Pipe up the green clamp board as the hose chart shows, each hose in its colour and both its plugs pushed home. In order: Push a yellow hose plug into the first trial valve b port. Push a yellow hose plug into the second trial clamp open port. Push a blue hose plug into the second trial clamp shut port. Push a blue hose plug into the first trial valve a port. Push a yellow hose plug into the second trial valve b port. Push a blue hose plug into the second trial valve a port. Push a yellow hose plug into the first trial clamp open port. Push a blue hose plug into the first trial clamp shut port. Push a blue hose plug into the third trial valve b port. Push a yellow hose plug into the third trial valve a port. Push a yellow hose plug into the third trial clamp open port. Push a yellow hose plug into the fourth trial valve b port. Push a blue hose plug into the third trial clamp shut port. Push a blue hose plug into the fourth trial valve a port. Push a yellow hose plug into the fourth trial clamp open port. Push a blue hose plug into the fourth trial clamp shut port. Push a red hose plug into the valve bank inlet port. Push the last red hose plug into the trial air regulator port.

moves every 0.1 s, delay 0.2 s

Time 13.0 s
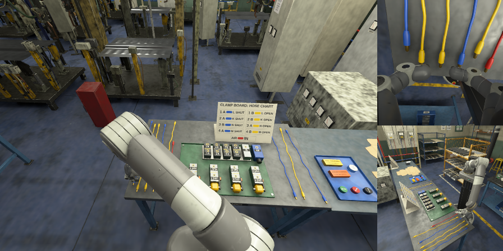C545 R428732360509600495600491501028t500473658i530625657m500524660r470625657e459584315 E487545

R492518498500503501500
R498512500
R500505500
hold
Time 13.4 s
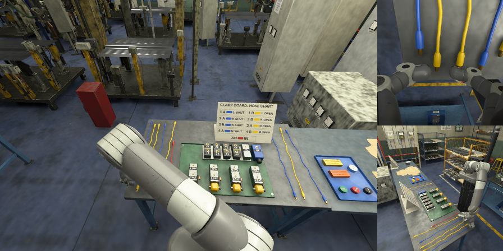C545 R424740358508600494600492495028t500473658i530625657m500524660r470625657e455592315 E487545

hold
R500503500500497500500
R500508500500493500500
R500511500500490500500
